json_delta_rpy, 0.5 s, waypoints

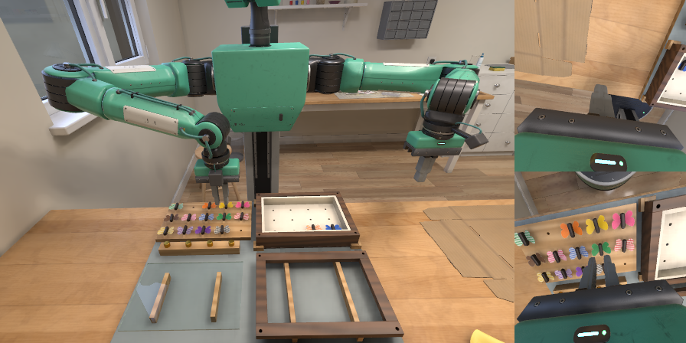R 486 -118 98, 1 -1 -100, -1 100 -1, 14. L 488 413 164, 0 0 -100, 1 -100 0, 0. Base. Camera 1024 -3 528, -85 -2 -53, 0 100 -3

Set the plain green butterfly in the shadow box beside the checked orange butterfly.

{"right": {"position": {"x": -0.1, "y": 0.5, "z": -50.4}}, "left": {"position": {"x": -0.1, "y": -0.3, "z": 0.2}}, "base": {"forward": 0.0, "left": 0.2, "turn_left": 0.0}}
